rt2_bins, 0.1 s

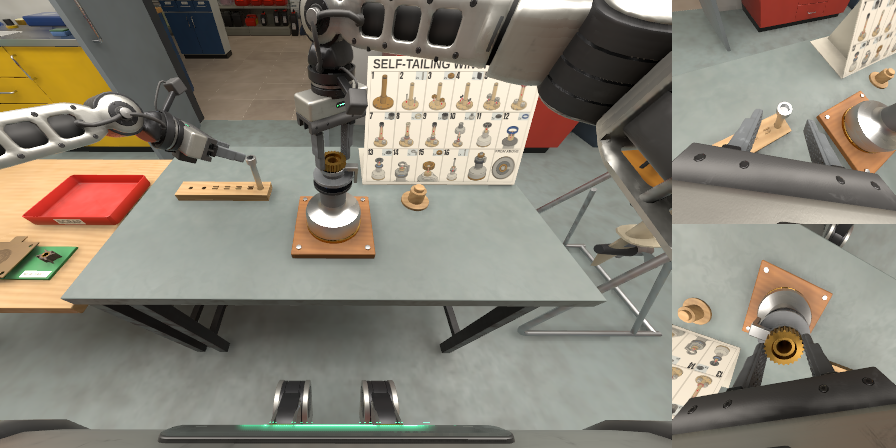R 498 6 217, 0 0 -100, -59 81 0, 50. L 599 254 166, 57 -48 -67, -65 -76 0, 58. Base. Head 0 50. Camera 117 0 469, 64 0 -77, 0 -100 0

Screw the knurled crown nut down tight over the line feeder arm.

0 128 128 128 128 128 88 164 128 128 128 128 128 128 119 128 128 128 128 128
